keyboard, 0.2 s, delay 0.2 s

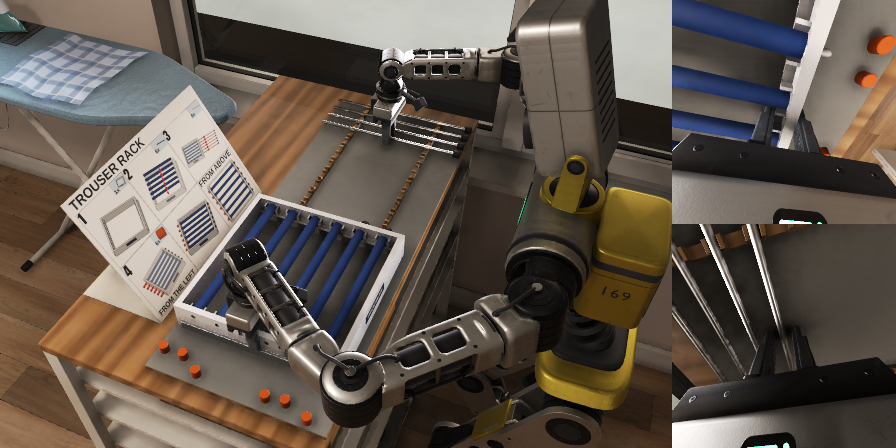R 118 1038 1376, 0 100 0, -41 0 -91, 22. L -159 1015 741, 0 100 0, -40 0 -92, 24. Base. Camera 1063, -1 70 71, 100 2 0

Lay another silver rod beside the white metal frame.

R> f1 w1 x22 L> x23
